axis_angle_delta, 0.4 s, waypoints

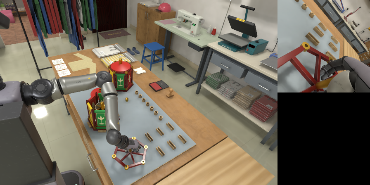R -153 -533 72, -1 0 -100, 4 -100 0, 32, tips 13 13 104, 19 59 105, 6 57 105, -8 34 52. Base. Camera -678 -357 931, 73 -27 -63, -31 -95 5

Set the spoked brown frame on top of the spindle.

position: 6.8 2.2 10.7; rotation: 0.01 -0.01 1.00 21.2; gripper: 1.7; thumb: 0.0 1.2 -0.2; index: 0.0 -0.6 -0.1; middle: -0.1 -0.7 -0.2; ring: 0.0 0.1 -0.3
base: 0.0 0.0 0.0
